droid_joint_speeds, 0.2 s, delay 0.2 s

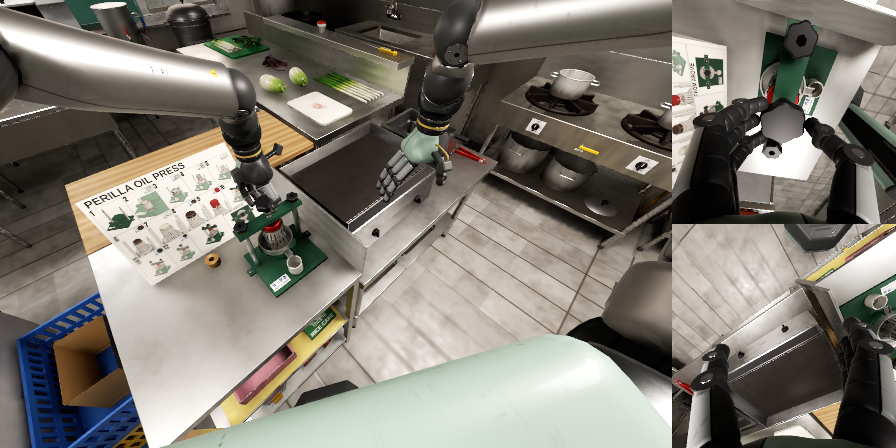R joints -41 138 42 107 -69 29 56, 514 -302 332, 0 0 -100, 0 100 0, 126, tips 0 -75 145, 23 74 147, 0 74 147, -23 74 147. L joints 121 1 -140 77 -48 40 -154, 620 59 257, -1 1 -100, -79 -61 0, 51, tips 0 33 145, 23 -26 146, 0 -36 147, -23 -26 146. Torso joints 856. Base. Camera 131 -20 727, 61 -15 -78, -24 -97 0

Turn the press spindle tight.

[0.01, 0.01, 0.00, -0.01, -0.01, 0.02, -0.01, 0.00, 0.000, 0.000, 0.000, 0.000, 0.000, 0.000, 0.000, 0.000, 0.000, 0.000, 0.000, 0.000, -0.34, 0.23, 0.68, -0.22, -0.87, -0.39, 1.47, 0.48, 0.000, 0.034, 0.000, 0.000, -0.052, 0.005, 0.000, -0.016, -0.005, 0.000, -0.042, 0.005, -0.008, 0.000, 0.000, 0.00]
